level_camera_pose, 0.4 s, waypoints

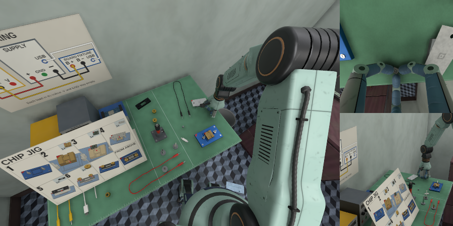R 251 706 411, 0 100 0, 15 0 99, 13, tips 0 -15 132, 13 7 132, -12 7 132. Base. Camera 709, 0 87 49, 100 0 0
R563676353500600500515500599013t500500500i500500500m500500500 B500500500

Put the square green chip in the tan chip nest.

R561659347499600499552501585000t500502499i496498498m504497497
